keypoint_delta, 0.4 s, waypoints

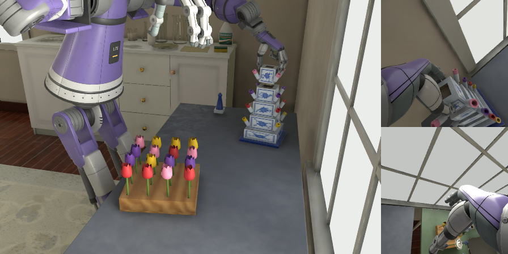R -20 96 594, 0 100 0, 73 0 -68, 96, tips 15 -12 123, 21 106 124, 4 106 125, -13 107 122. L 300 340 1319, -1 100 0, -91 -1 41, 52, tips 15 -11 124, 24 -77 125, 6 -78 125, -11 -43 55. Base. Camera 622, 0 40 92, 100 -1 0

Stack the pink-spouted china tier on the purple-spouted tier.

R500500500 L500503500515500494488499506t501478497i499511498m499511497r500500500 B500500500
